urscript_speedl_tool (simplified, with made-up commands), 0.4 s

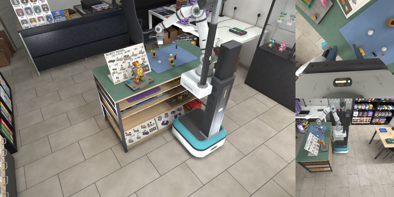R 80 878 1713, 0 100 0, -4 0 100, 48. Base. Camera 1120, -3 65 76, 100 4 0

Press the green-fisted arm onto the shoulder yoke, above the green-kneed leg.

speedl(in_tool([-0.175, 0.139, 0.076, 0.00, 0.01, -0.75]), a=5)
rq_move(143)
set_base([0.000, 0.000, 0.000])
